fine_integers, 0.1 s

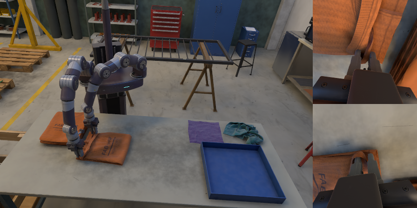R 443 -332 858, 8 10 -99, -44 -89 -12, 16. L 250 -214 857, 4 10 -99, -45 -88 -11, 20. Base. Camera 1458 -247 1952, -75 32 -58, 36 93 5
44318,-33162,85850,-29456,6947,-916,1597,25020,-21366,85661,-29498,7126,-280,2016,0,0,0

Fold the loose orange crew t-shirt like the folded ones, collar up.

44038,-33633,85806,-29742,7030,-773,2327,24809,-21920,85481,-29758,7188,-193,2614,-5,-11,0
